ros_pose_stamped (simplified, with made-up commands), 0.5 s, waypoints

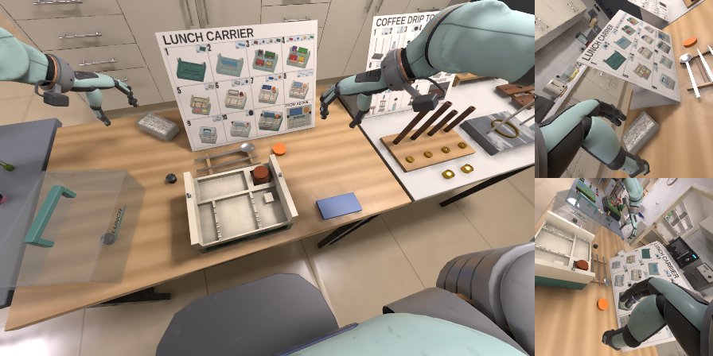R 452 -283 211, 0 0 -100, 67 74 0, 49, tips 12 8 104, 18 70 105, 3 70 105. L 647 193 151, 0 0 -100, -72 69 0, 66, tips 13 0 105, 18 -79 105, 4 -79 105. Base. Camera 183 -23 509, 47 -19 -86, -28 -96 6
right_pose: {position: {x: 0.4518, y: -0.2835, z: 0.2112}, orientation: {x: -0.358, y: -0.934, z: 0.002, w: 0.000}}
right_gripper: {position: 0.0494}
right_thumb: {thumb_x: 0.0124, thumb_y: 0.0080, thumb_z: 0.1044}
right_index: {index_x: 0.0179, index_y: 0.0702, index_z: 0.1051}
right_middle: {middle_x: 0.0033, middle_y: 0.0698, middle_z: 0.1048}
left_pose: {position: {x: 0.6466, y: 0.1933, z: 0.1506}, orientation: {x: 0.394, y: -0.919, z: 0.001, w: 0.003}}
left_gripper: {position: 0.0662}
left_thumb: {thumb_x: 0.0125, thumb_y: 0.0002, thumb_z: 0.1045}
left_index: {index_x: 0.0181, index_y: -0.0786, index_z: 0.1053}
left_middle: {middle_x: 0.0035, middle_y: -0.0786, middle_z: 0.1054}
base: {forward: 0.0000, left: 0.0000, turn_left: 0.000}

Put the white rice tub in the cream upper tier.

right_pose: {position: {x: 0.4502, y: -0.2833, z: 0.2120}, orientation: {x: -0.358, y: -0.934, z: 0.002, w: 0.000}}
right_gripper: {position: 0.0498}
right_index: {index_x: 0.0178, index_y: 0.0695, index_z: 0.1051}
right_middle: {middle_x: 0.0034, middle_y: 0.0692, middle_z: 0.1049}
left_pose: {position: {x: 0.6655, y: 0.1844, z: 0.1380}, orientation: {x: 0.396, y: -0.918, z: 0.001, w: 0.003}}
left_thumb: {thumb_x: 0.0125, thumb_y: 0.0004, thumb_z: 0.1045}
left_index: {index_x: 0.0181, index_y: -0.0787, index_z: 0.1053}
left_middle: {middle_x: 0.0035, middle_y: -0.0788, middle_z: 0.1054}
base: {forward: -0.0001, left: 0.0000, turn_left: 0.000}
